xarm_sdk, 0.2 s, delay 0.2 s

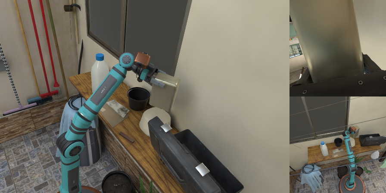R 318 -484 1594, -26 -95 -20, 96 -27 1, 85. Camera -569 -416 2133, 80 2 -60, 11 -99 11
arm.set_servo_cartesian([318.0, -483.8, 1593.9, 176.0, 78.7, 70.4])
arm.set_gripper_position(657)

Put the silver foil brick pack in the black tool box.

arm.set_servo_cartesian([219.1, -564.3, 1566.6, 175.3, 79.3, 53.5])
arm.set_gripper_position(610)
